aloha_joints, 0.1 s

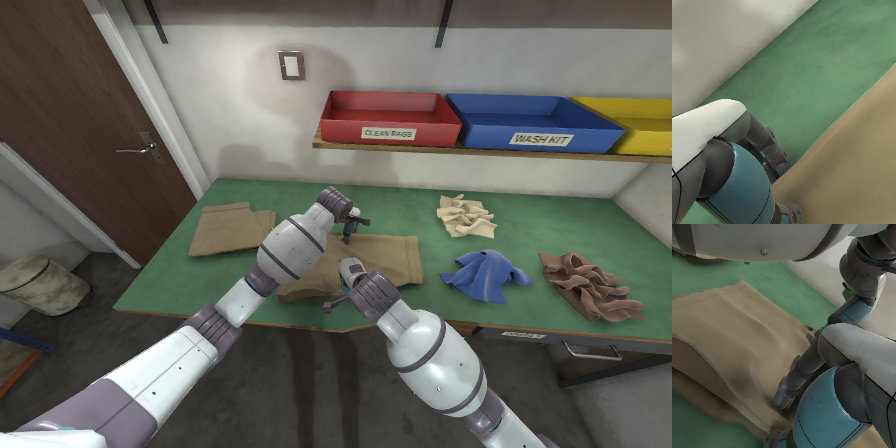R joints 31 23 -43 127 0 -81 37, 537 6 824, 10 3 -99, 96 24 11, 26, tips 21 31 154, 30 76 155, 6 78 154. L joints 52 15 -37 94 19 -81 25, 753 14 822, -8 1 -100, -97 24 8, 28, tips 21 -34 153, 30 -84 155, 6 -81 154. Torso joints 499. Base. Head 6 46. Camera 183 8 1469, 70 7 -72, 10 -100 0
[0.916, 0.264, -0.645, 1.643, 0.326, -1.410, 0.431, 0.23, 0.021, -0.034, 0.153, 0.030, -0.084, 0.155, 0.006, -0.081, 0.154, 0.541, 0.409, -0.756, 2.209, 0.001, -1.416, 0.649, 0.21, 0.021, 0.031, 0.154, 0.030, 0.076, 0.155, 0.006, 0.078, 0.154, 0.499, 0.000, 0.000, 0.000, 0.098, 0.797]

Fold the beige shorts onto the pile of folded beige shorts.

[0.917, 0.265, -0.649, 1.639, 0.331, -1.426, 0.427, 0.18, 0.021, -0.037, 0.153, 0.030, -0.078, 0.154, 0.006, -0.077, 0.154, 0.537, 0.410, -0.755, 2.200, -0.007, -1.387, 0.653, 0.12, 0.021, 0.037, 0.154, 0.030, 0.070, 0.155, 0.006, 0.073, 0.154, 0.499, 0.000, 0.000, 0.000, 0.098, 0.797]
